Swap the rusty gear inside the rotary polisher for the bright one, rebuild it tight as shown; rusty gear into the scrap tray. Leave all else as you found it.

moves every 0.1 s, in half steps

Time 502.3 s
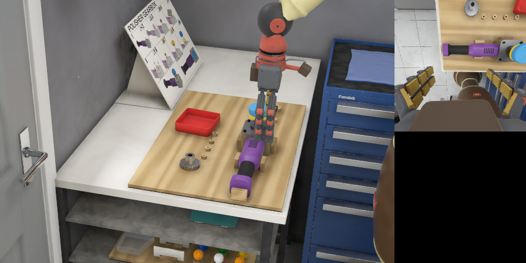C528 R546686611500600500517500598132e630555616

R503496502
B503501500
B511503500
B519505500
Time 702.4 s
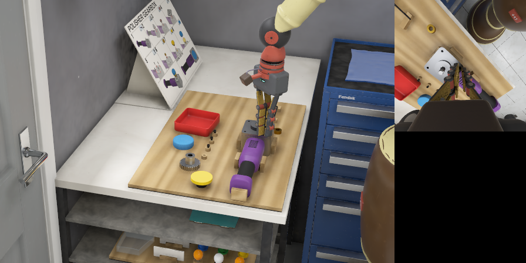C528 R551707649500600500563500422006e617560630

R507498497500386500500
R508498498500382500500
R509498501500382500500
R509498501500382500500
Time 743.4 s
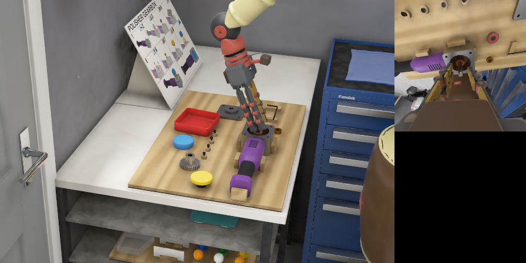C528 R546706660538591486536500593040e594574642

hold
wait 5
R503498499500500500489
hold
hold
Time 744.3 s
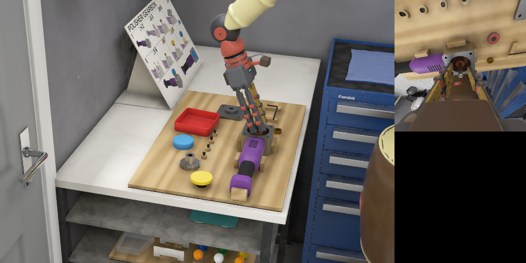C528 R546707660538591486536500593040e594574642

hold
hold
hold
hold
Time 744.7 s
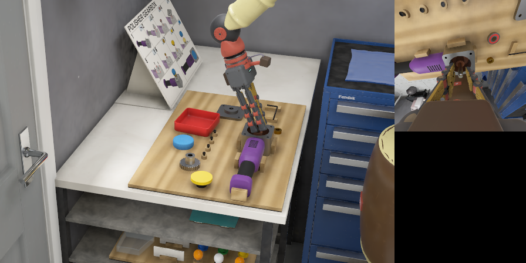C528 R546707660538591486536500593029e594574642

hold
R503502499
R503510499
R504516500
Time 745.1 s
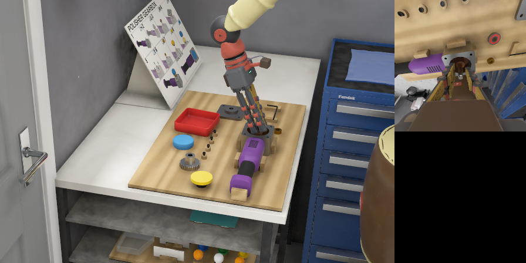C528 R547708660538591486536500593029e593575643

R503514499
R503508499
R503502499
hold
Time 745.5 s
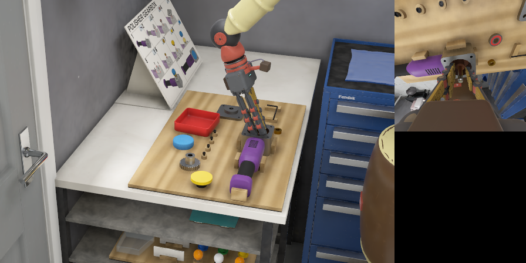C528 R547710660538591486536500593029e592576643

hold
hold
R503496499500500500483
hold
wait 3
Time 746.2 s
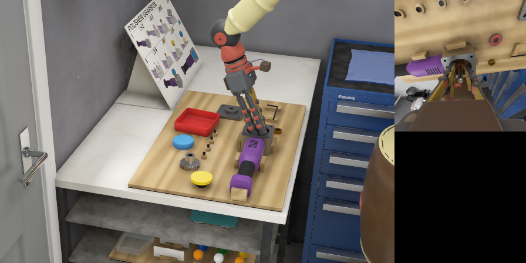C528 R547710660538591486536500593025e592576643

hold
hold
hold
R502494501
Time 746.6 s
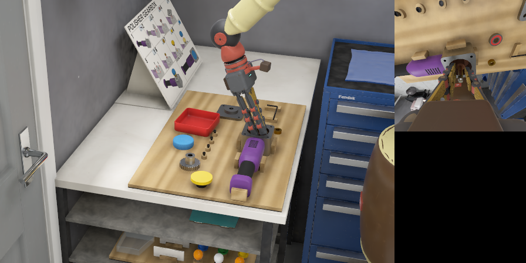C528 R547710660538591486536500593024e592576643

R502488501
R500474500
R501458498
R501444498
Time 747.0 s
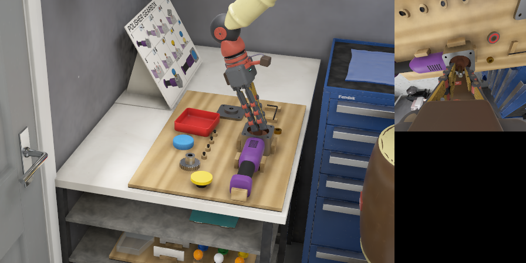C528 R547705660538591486536500593024e594574642

R502432501
R499422502
R500420500
R499422502
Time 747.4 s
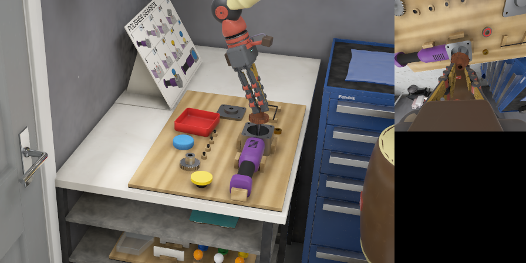C528 R547691660538591486536500593024e600568640

R494428506
R483440513
R469456523
R450478534500502500500
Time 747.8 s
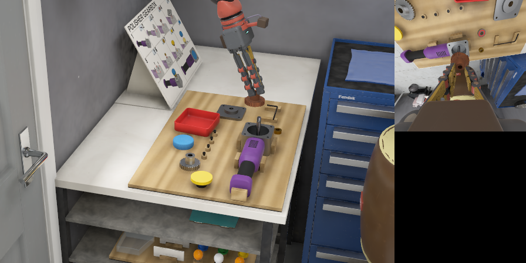C528 R542680663538591486536500593024e602566640

R431498549
R419516557500504500500
R413530563
R411542565501504503500
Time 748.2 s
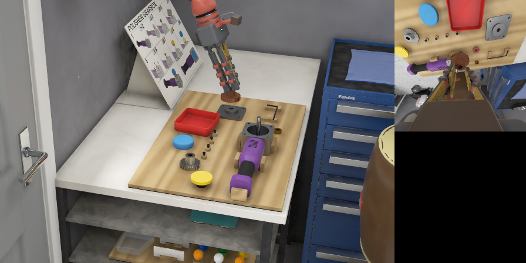C528 R525684675539591484538500593024e589577647

R414552561
R421558557501502503500
R431564549502502501500
R445564538
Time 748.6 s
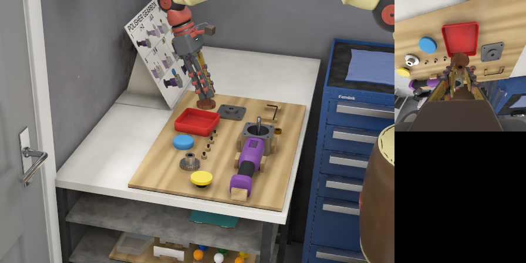C528 R509697686538591483540500592024e574596656

R461558527
R478542517
R490524508501502503500
R497510501
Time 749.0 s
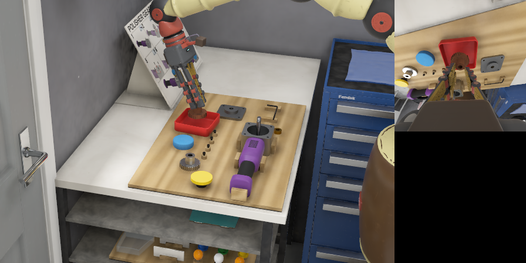C528 R504705690538591483540500592024e569607660

hold
hold
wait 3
R502494497
R503494495
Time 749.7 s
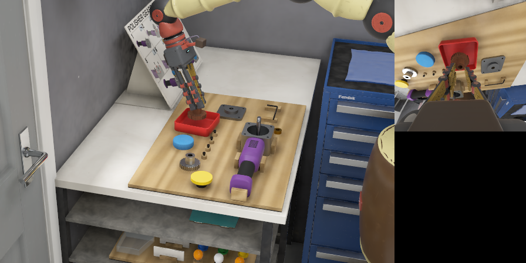C528 R504706690537591483540500591024e569607660

hold
hold
hold
R501516498
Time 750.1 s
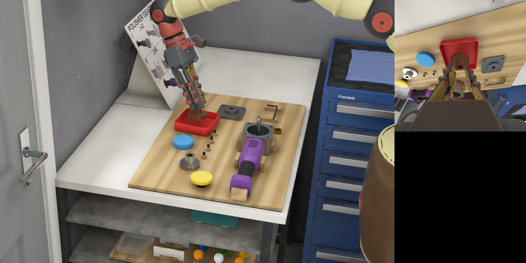C528 R504706689537591483540500591024e569607660

R502536497
R504544498
R501530498
R503512499
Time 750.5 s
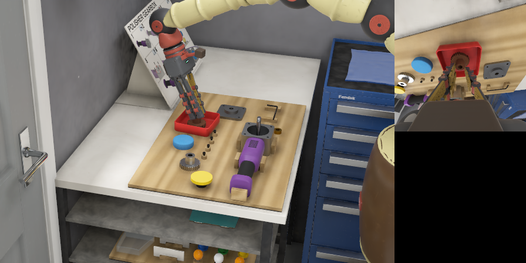C528 R503714689538591483540500591024e567611660

R504502498
hold
hold
R504504498500500500516
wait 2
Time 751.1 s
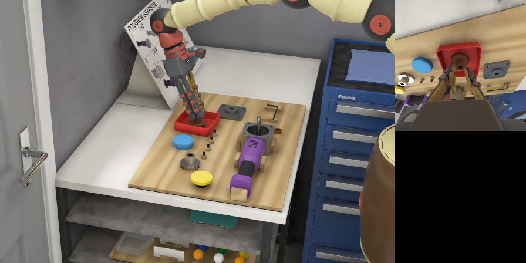C528 R504714689537591483540500591024e567612660

hold
hold
hold
hold
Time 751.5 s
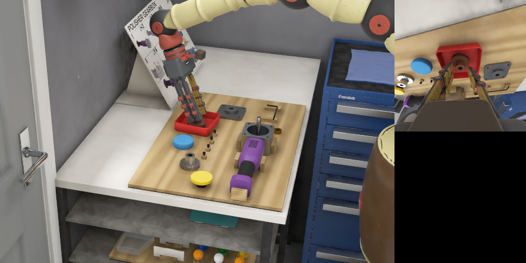C528 R504715689537591483540500591040e567612660

hold
R502492497
R502486497
R501474487500498500500
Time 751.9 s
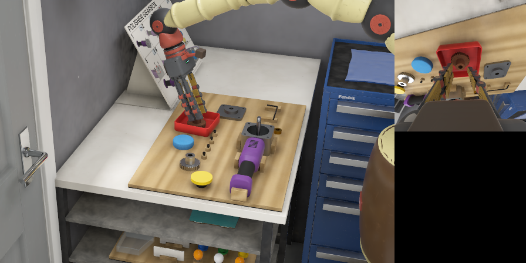C528 R504713689537591483540500591041e567611660

R500462474500496500500
R498452451502492501500
R497448427502488501500
R495456400500484500500
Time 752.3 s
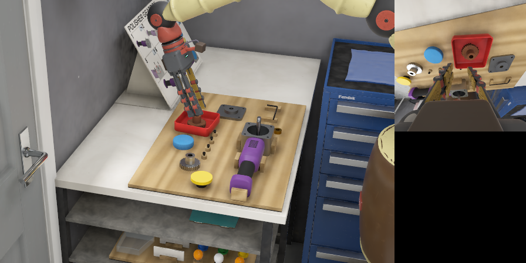C528 R503705678538592486534500594041e569604654

R492468381500482500500
R490482370500480500500
R490492366498478499500
R493504373498480499500
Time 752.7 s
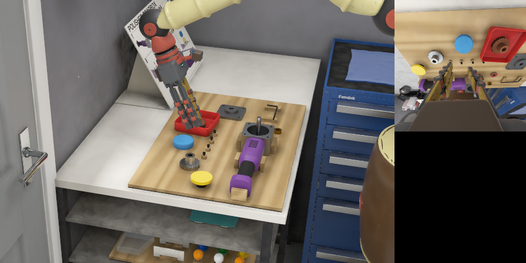C528 R501702652540591492520500598041e568597639

R494514383498482499500
R495522404500486500500
R497528430498488499500
R499524457497492501500
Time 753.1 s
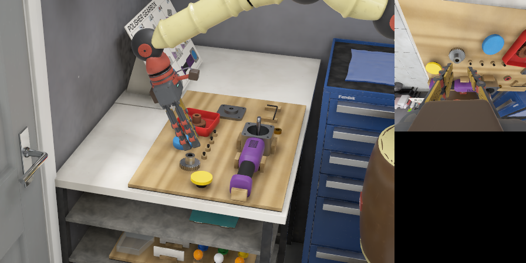C528 R499707634541591496510499599041e566598628

R502516478
R503506492
R504500498
R503498499500500500500
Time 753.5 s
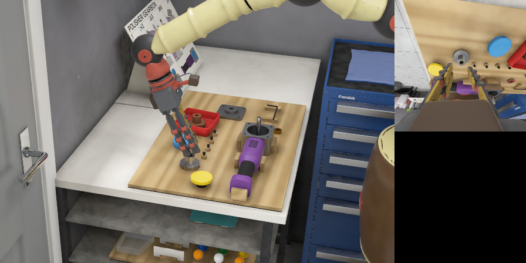C528 R499709632540591496509500600041e565599626

hold
hold
hold
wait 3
R502496504
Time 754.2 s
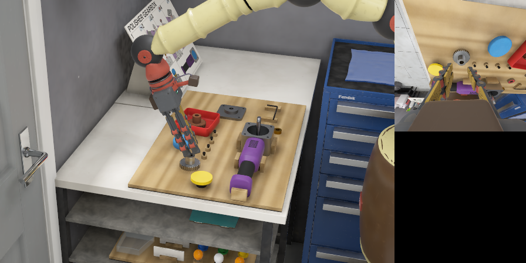C528 R499709631541591496509500600041e565599626

R503496507
hold
hold
hold
R504508505
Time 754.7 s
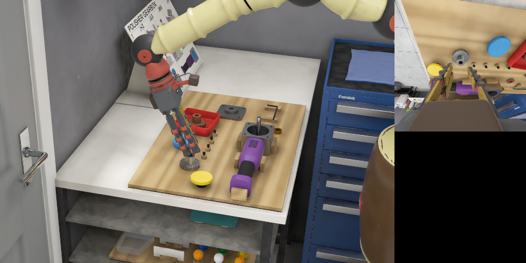C528 R499709632541591496509500600041e565599626

R505520508
R506526506
R505522503
R503510502
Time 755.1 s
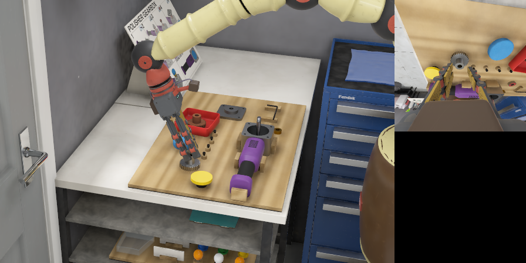C528 R499714633541591496509500600041e564601627

hold
R502496501
hold
hold
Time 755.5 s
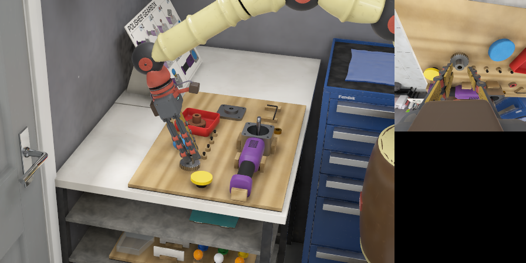C528 R500715633541591496509500600041e564602627

hold
R503496502500500500472
hold
hold
hold
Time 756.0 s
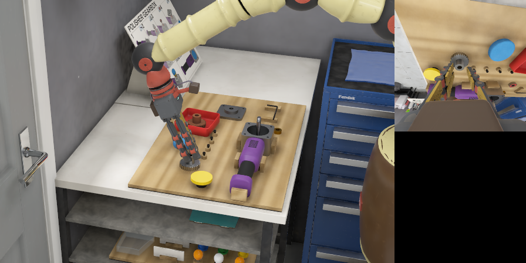C528 R500715633541591496509500600033e564602627

R502496501
hold
hold
hold
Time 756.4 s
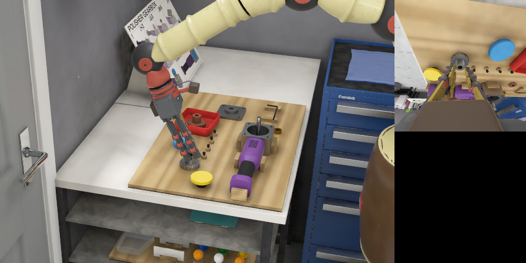C528 R500715633541591496509500600025e564602627

hold
hold
R503494502
R505488503
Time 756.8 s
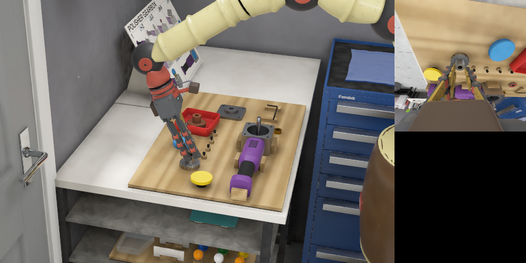C528 R500715633541591496509500600025e564602627

R512478508
R525460513499504502500
R538444522499506502500
R557430534500510500500
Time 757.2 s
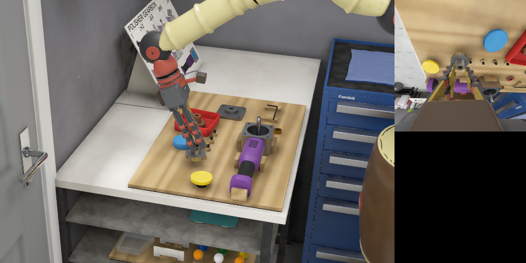C528 R505707636540592495512500599025e569595628

R573424542501512498500
R587426550501514498500
R595430556498516499500
R602438560499516497500
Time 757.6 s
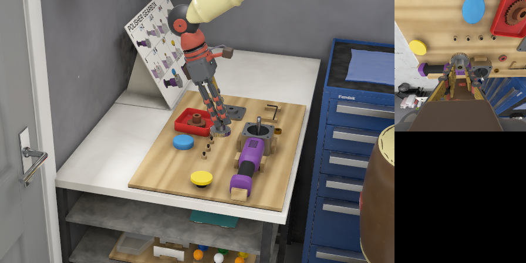C528 R522694646539592490522501597025e583579633

R602444560499516497500
R597458557501516498500
R588470551501514498500
R571486541501510498500
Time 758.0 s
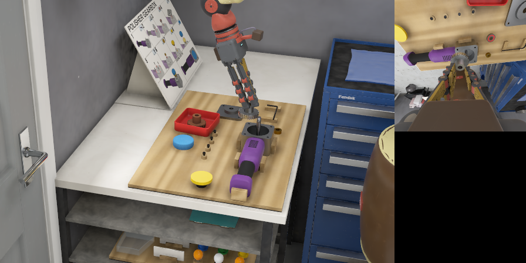C528 R541687657537592487533500595025e598568637

R553498529499508497500
R531508518
R515508510501502498500
R507506504
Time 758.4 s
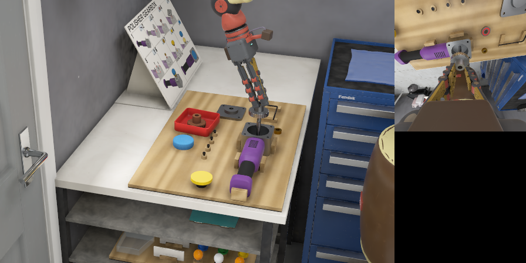C528 R546689660538591486535500594025e602567640

R506502499
hold
hold
hold
R502496501
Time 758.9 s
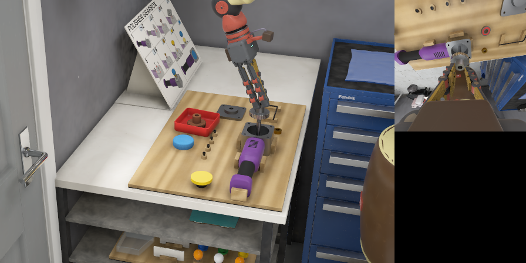C528 R547689660538591486535500594025e602567639

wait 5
R501496498
hold
R501496498
hold
hold
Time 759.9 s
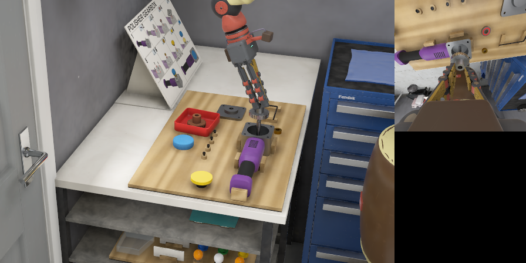C528 R547689660538591486535500594025e602567639

R503500499
R504504498
R504508498
R503506499
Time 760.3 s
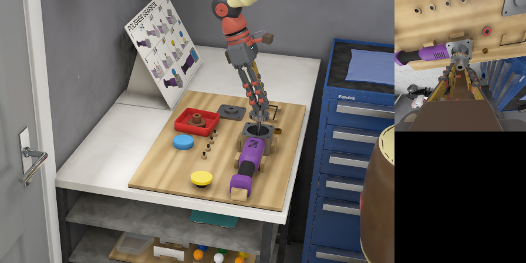C528 R547691660538591486535500594025e601568640

R502502501
hold
hold
hold
R503504499
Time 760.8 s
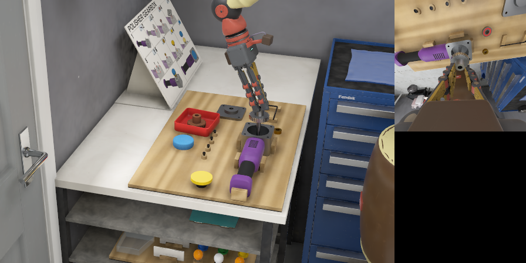C528 R547692660538591486535500594025e601568640

R503512499
R503516499
R500510500
hold
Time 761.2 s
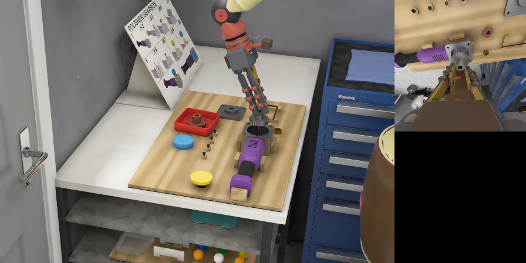C528 R547694660539591486535500594025e599569640

hold
R500502500
R497502501
R498500499
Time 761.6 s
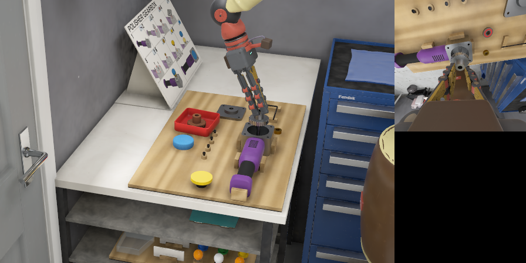C528 R547694660539591486535499594025e599569640

hold
R502502497
R505500496
R506500499
hold
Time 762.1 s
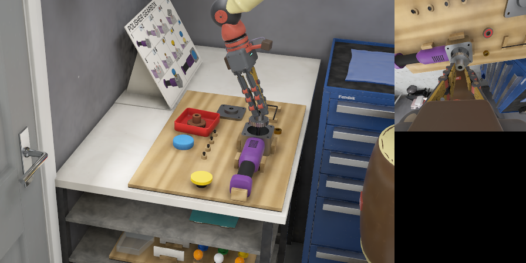C528 R547695660538591486535499594025e599569640

R504494500
R503494502
R501494503
hold
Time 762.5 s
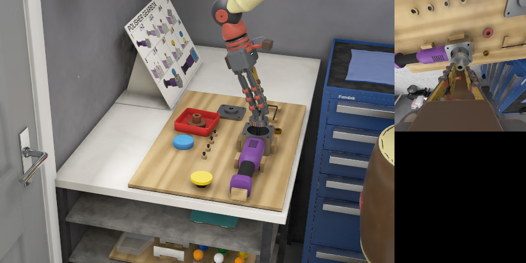C528 R547695660538591486535500594025e599569640

R498496499
hold
R501496498
hold
hold
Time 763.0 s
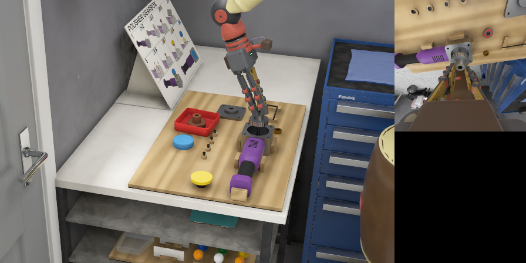C528 R547695660538591486535500594025e599569640

R503496499
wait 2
R503516499
R503536499
R503550499
